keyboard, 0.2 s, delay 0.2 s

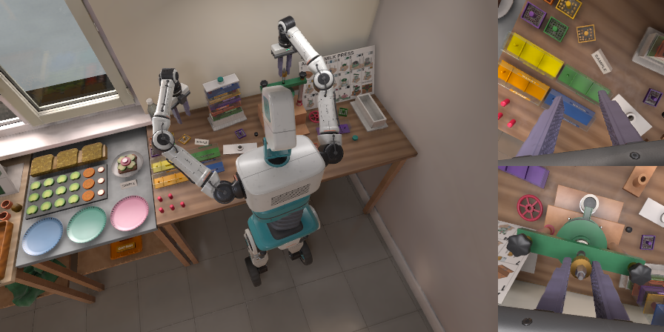R 124 1024 1228, 0 100 0, -93 0 -36, 30. L -384 1083 1000, 0 100 0, 57 0 82, 53. Base. Camera 1391, -5 84 54, 100 5 0

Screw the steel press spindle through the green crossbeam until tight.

R> f5 x6
